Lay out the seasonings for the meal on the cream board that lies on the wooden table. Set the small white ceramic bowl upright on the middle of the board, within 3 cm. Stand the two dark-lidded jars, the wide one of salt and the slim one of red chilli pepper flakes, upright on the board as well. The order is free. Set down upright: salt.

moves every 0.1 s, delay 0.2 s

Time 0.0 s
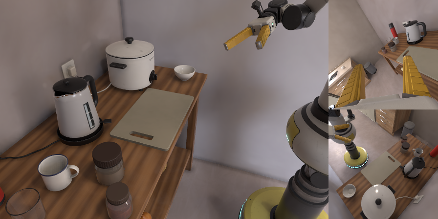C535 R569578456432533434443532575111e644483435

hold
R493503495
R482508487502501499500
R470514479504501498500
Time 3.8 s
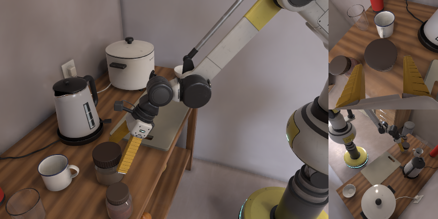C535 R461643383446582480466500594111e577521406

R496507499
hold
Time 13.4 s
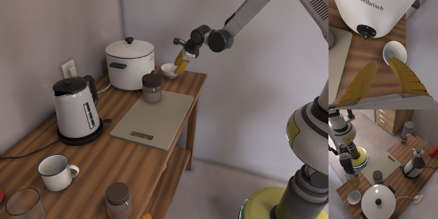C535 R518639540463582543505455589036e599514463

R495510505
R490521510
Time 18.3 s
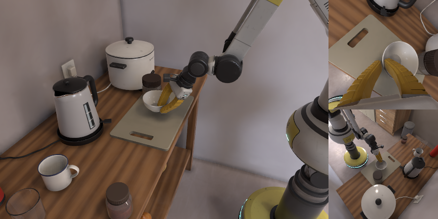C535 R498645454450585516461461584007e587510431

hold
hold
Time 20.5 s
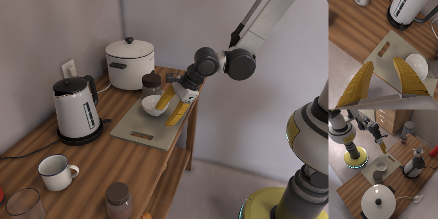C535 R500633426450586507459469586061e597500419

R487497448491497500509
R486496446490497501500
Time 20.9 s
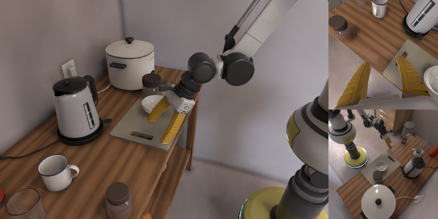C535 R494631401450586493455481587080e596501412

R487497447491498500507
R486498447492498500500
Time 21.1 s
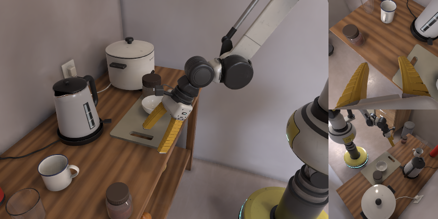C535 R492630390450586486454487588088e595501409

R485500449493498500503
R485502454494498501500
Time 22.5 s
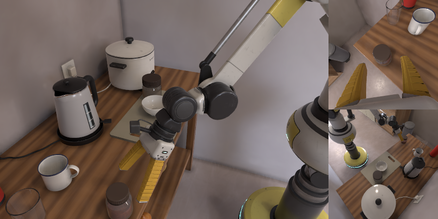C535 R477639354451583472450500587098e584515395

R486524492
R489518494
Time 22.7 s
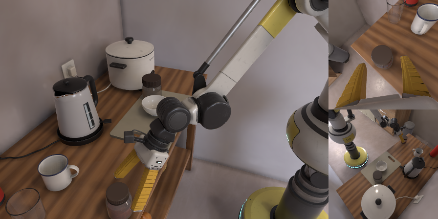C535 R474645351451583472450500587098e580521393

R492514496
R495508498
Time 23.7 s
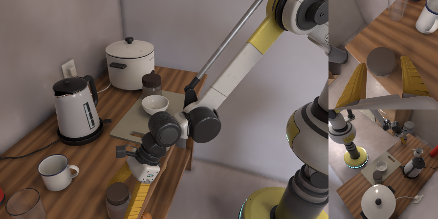C535 R469652349451583472450500587098e575530391

R500500500500500500490
R500500500500500500490
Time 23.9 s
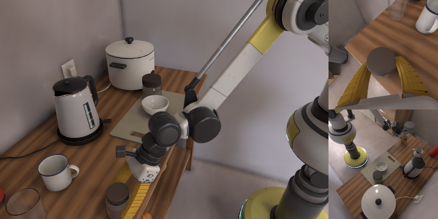C535 R469652349451583472450500587068e575530391

R500498500500500500490
R500488500
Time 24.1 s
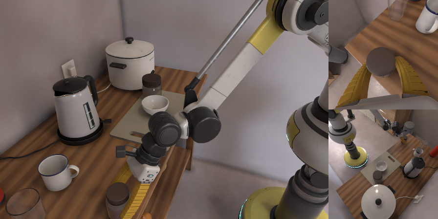C535 R469653349451583472450500587068e575530391

R500477500
R501470501
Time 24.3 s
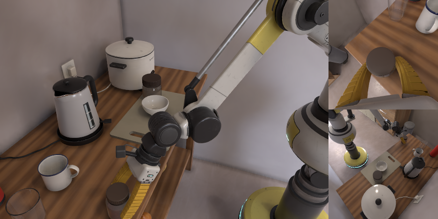C535 R469652349451583472450500587068e575530391

R501472500
R500482500
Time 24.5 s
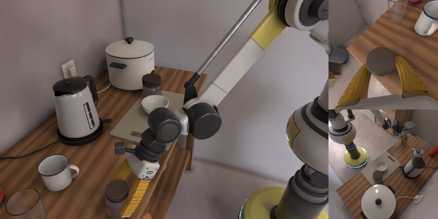C535 R469648349452583472450500587068e576527392

hold
hold
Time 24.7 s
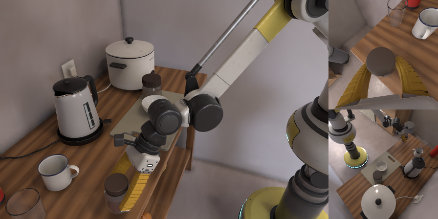C535 R469642349452583472450500587068e579523392

hold
R500497514
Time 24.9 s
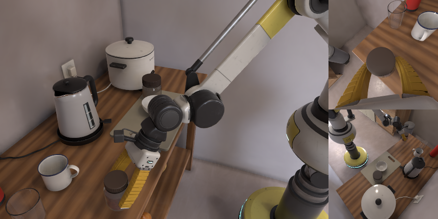C535 R469640349451583472450500587068e580522392

R500494529
R500493542499501500500
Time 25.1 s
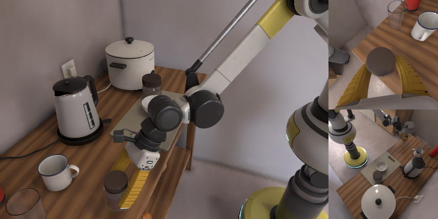C535 R469640349451583472450500587068e579522393

R500493549
R499494554500502500500
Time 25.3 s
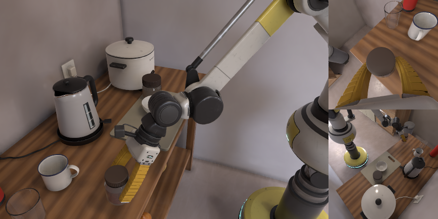C535 R469639355451583472450500587068e580520395

R499496556
R500498555501502500500
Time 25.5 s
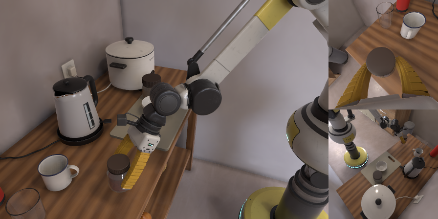C535 R469637365451582472451500587068e580518400

R500498555501502500500
R499498555500502500500
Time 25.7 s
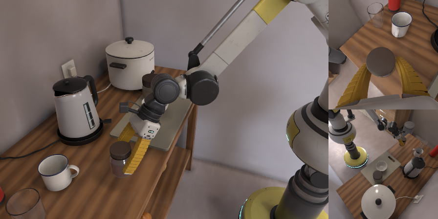C535 R469637377450582472452500588068e580517406

R499500555500502499500
R500500556500502499500
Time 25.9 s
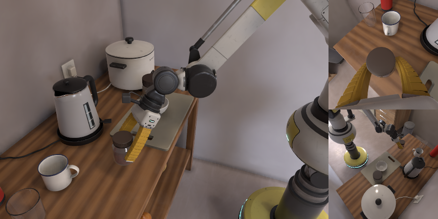C535 R469636388450582473453500588068e581515411

R500500555501502500500
R499501554501502500500
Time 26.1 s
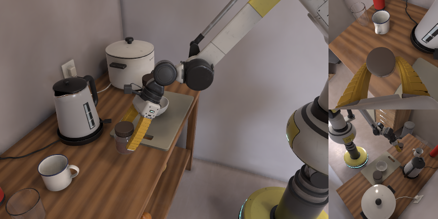C535 R469636400450583474454501589068e581515417

R499502555500502500500
R499504553500502500500
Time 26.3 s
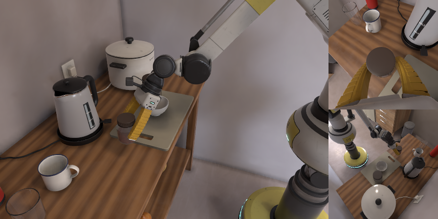C535 R469636412450583474455500589068e581515422

R500507550
R500512543501501500500
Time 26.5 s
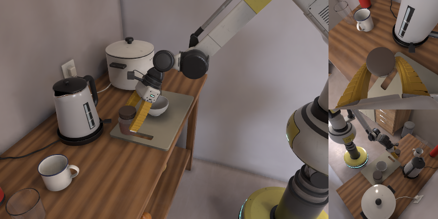C535 R468637424449583475456501590068e581516428

R499516535
R500519523
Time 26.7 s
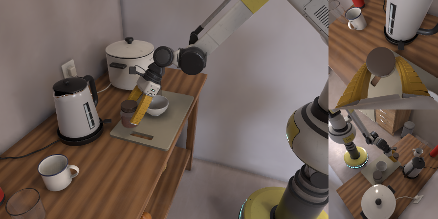C535 R468638434449583475457501590068e580518433

R500521513500501500500
R500519506
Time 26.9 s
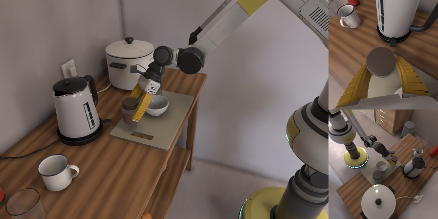C535 R468641442449583476458500591068e579521437

R500514502
R501507500
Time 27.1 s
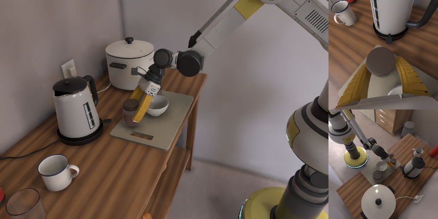C535 R468645445449582476458500591068e577525439

hold
R500502500
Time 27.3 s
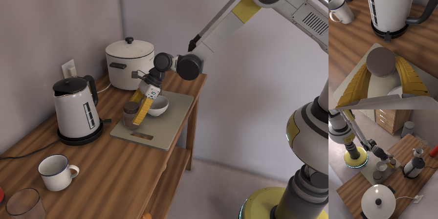C535 R468649446449582476458500591068e576527439

hold
R500500500
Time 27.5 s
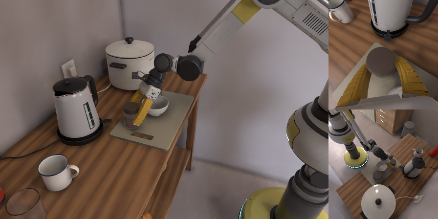C535 R468649446448582476458500591068e576527439

hold
hold
hold
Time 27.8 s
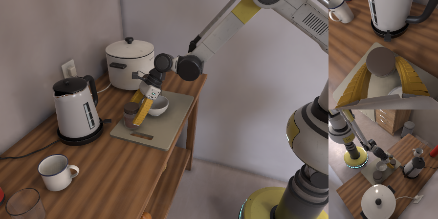C535 R468649446449582476458500591068e576527439

R500500500500500500531
hold
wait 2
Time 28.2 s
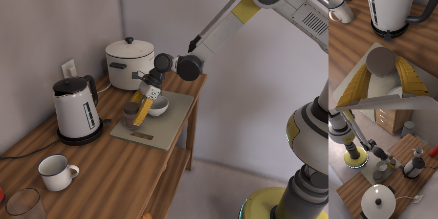C535 R468649446449582476458500591068e576527439

hold
hold
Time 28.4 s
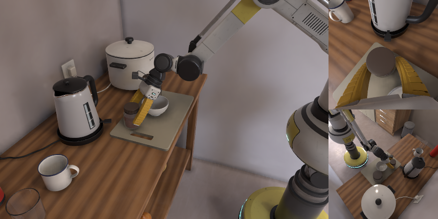C535 R468649446448582476458500591079e576527439

hold
R505492503
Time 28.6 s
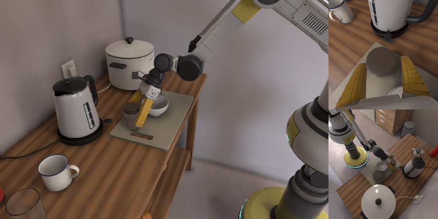C535 R468649446449582476458500591100e576527439

R513481506
R520469509
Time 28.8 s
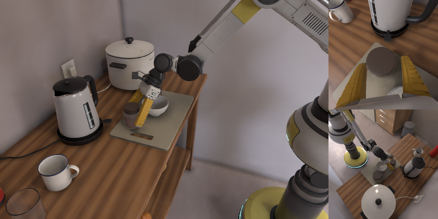C535 R468649446449582476458500591100e576527439

R524461510500500500505
R524457511
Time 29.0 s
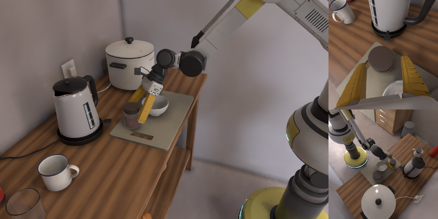C535 R472644448449582476458500591100e578523440

R523454511500500500509
R520456509
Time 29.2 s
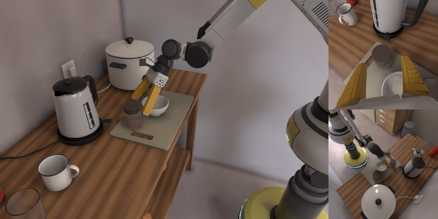C535 R477635450449583477458500591100e584516440

R517459508
R513466506
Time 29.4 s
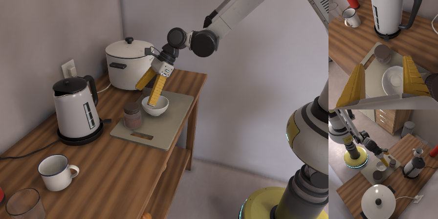C535 R482625452449583477459500591109e591509439

R510473505
R506484503
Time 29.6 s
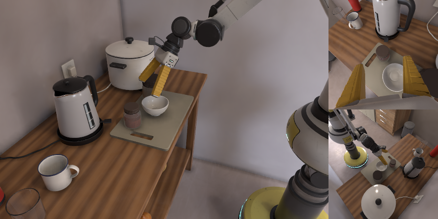C535 R485617454449583477458500591109e597503438

hold
hold
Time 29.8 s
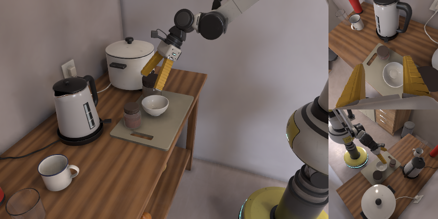C535 R487612455449583477459500591109e601499437

hold
hold
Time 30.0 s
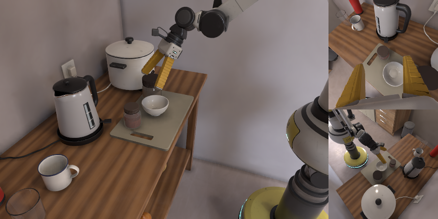C535 R488611455449583477458500591109e602498437

hold
hold
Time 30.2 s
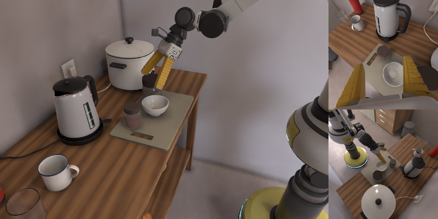C535 R487611455449583476458500591109e602499437

hold
hold
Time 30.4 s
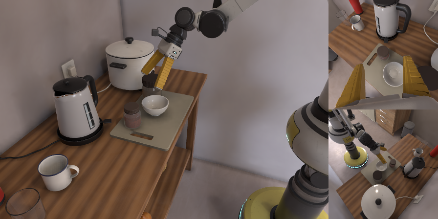C535 R487612455449582476458500591109e602499437

hold
hold
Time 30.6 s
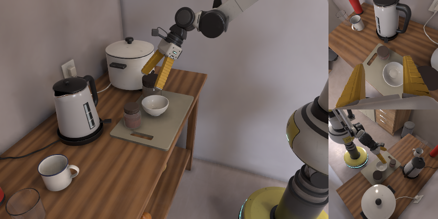C535 R487611455449582476458500591109e602499437

hold
hold
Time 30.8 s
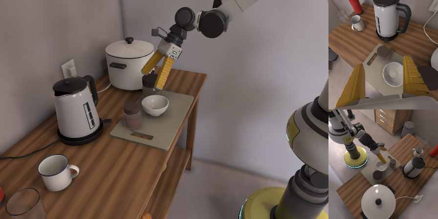C535 R487611455449582476458500591109e602499437

done
